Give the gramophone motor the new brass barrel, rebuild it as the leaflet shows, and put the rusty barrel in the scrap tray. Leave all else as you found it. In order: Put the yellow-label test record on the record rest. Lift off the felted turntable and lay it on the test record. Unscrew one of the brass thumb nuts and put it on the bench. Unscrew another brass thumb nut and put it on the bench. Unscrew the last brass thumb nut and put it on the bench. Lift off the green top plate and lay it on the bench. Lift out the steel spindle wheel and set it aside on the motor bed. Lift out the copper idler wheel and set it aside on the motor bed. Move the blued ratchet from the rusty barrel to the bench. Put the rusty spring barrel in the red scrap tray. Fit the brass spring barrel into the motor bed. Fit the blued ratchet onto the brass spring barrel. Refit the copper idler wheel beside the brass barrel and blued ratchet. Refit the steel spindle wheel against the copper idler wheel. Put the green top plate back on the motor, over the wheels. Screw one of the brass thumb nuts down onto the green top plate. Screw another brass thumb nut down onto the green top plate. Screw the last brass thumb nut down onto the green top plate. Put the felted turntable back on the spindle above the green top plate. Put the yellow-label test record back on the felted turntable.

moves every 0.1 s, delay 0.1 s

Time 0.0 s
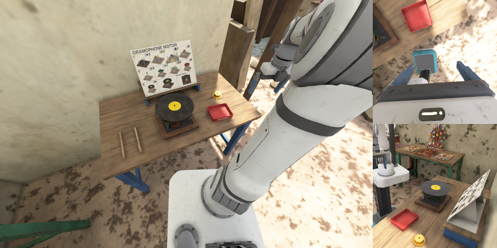C554 R588597367500600500600500505110e546514287

hold
B503500503
B510500512
B520500526
B529501542
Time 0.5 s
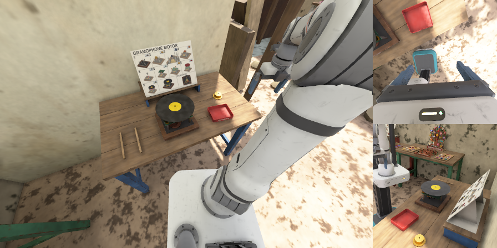C554 R588597367500600501600500505110e546514288

R499501502 B537502557
R499500501 B543503568
B548504577
B549504580
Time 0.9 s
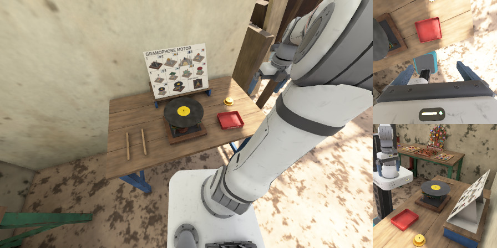C554 R587597367500600501600500505110e546514285

R500500500 B547505581
B544506576
B537508565
B528508550
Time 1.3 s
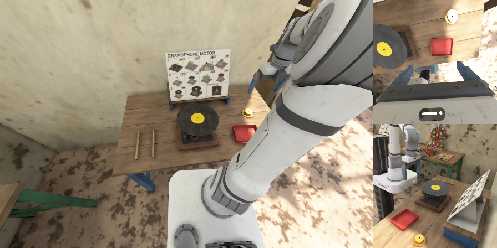C554 R587597367500600500600500505110e546514285

B517510527
R501499497 B507513501
R501499497 B497514498
B489514511
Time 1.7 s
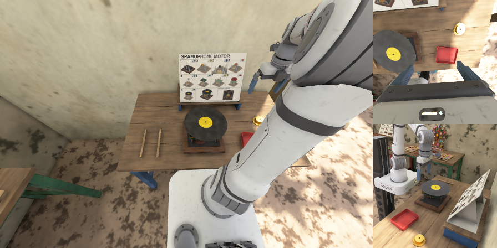C554 R587597367501600500600499505110e546514287

B482513534
R498500499 B475511558
R498500500 B469510582
B464508602
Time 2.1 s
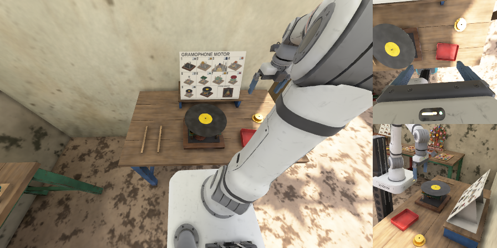C554 R587597367500600500600500505110e546514287

R499499500 B461508617
R498500502500499500500 B458505630
B457504639
B458504640
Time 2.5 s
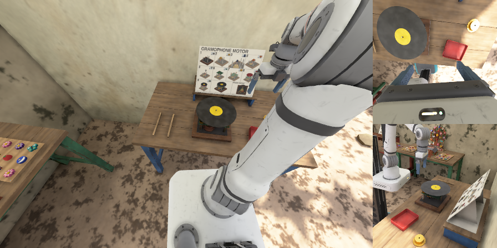C554 R587597367500600500600500506110e546514289

B460504639
B461500633
B466501623
R501500499 B473503610
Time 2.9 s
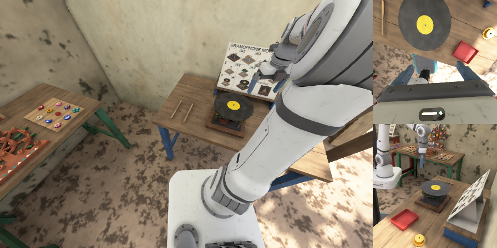C554 R587597368500600501600500506110e546515290

B478500593
R503500499 B482497569
B492500546
R498501504
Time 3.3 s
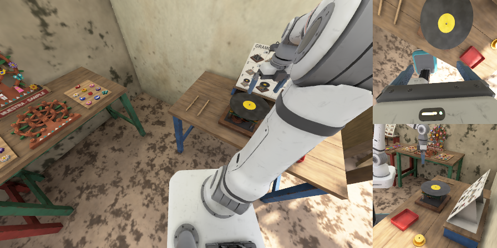C554 R587597368500600501600500506110e545515289

hold
R505500497500501500500
R501499497
hold
